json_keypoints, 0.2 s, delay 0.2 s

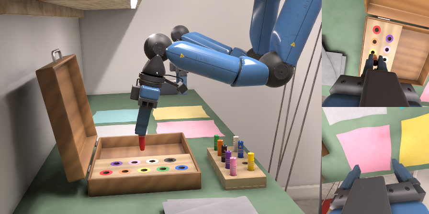R 398 -340 161, 0 0 -100, 1 -100 0, 94. L 578 223 160, 25 0 -97, 0 -100 0, 16. Base. Camera 583 1243 449, -6 -97 -22, -100 7 -4
{"right": {"points": [397.8, -339.9, 280.7, 397.7, -283.2, 160.5, 398.5, -397.2, 160.8]}, "left": {"points": [547.2, 222.5, 276.1, 577.8, 204.7, 160.0, 577.7, 240.5, 160.0]}, "base": [0.0, 0.0, 0.000]}

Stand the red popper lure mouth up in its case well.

{"right": {"points": [397.7, -340.0, 280.7, 397.6, -283.2, 160.6, 398.4, -397.2, 160.8]}, "left": {"points": [620.6, 229.4, 268.0, 651.8, 213.6, 152.1, 651.7, 245.5, 152.1]}, "base": [-0.1, 0.0, 0.000]}
